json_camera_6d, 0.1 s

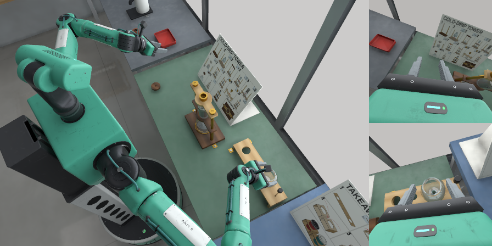R 364 219 1059, 76 8 64, 34 80 -49, 80. L -115 -375 1221, 67 -11 74, 60 67 -44, 46. Base. Camera 1215, -8 -49 -87
{"right": {"position": [0.364, 0.219, 1.059], "rotation": [0.555, -0.589, -0.587, 0.335, 0.804, -0.491], "gripper": 0.080}, "left": {"position": [-0.115, -0.375, 1.221], "rotation": [0.445, -0.734, -0.512, 0.596, 0.670, -0.442], "gripper": 0.046}, "base": [0.000, 0.000, 0.000]}

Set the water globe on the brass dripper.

{"right": {"position": [0.371, 0.224, 1.071], "rotation": [0.555, -0.591, -0.586, 0.339, 0.803, -0.489], "gripper": 0.080}, "left": {"position": [-0.116, -0.375, 1.220], "rotation": [0.444, -0.735, -0.512, 0.596, 0.670, -0.443], "gripper": 0.046}, "base": [0.000, 0.000, 0.000]}
